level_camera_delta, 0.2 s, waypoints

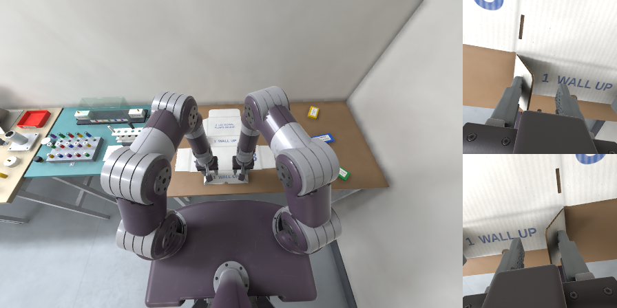R 47 793 349, -5 100 -1, 100 5 4, 48. L -103 792 343, 5 100 0, 100 -5 5, 48. Base. Camera 850, 0 87 49, 100 0 0

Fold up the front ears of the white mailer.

R500500500500500500499 L500500500500499500499 B500500500
